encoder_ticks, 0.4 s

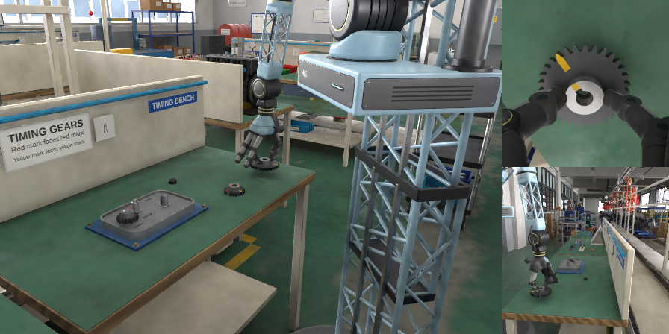R joints 86 64 5 107 -25 10 -82, 146 -579 890, 0 0 -100, 92 40 0, 39, tips 0 -33 175, 30 107 171, 0 29 178, -30 106 171. Torso joints 794. Camera 496 895 1416, -18 -92 -35, -98 19 2
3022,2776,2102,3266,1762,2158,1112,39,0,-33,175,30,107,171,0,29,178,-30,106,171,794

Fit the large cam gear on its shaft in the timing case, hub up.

2910,2689,2072,3362,1942,2140,1346,24,0,-13,169,30,108,171,0,-2,165,-30,107,171,794
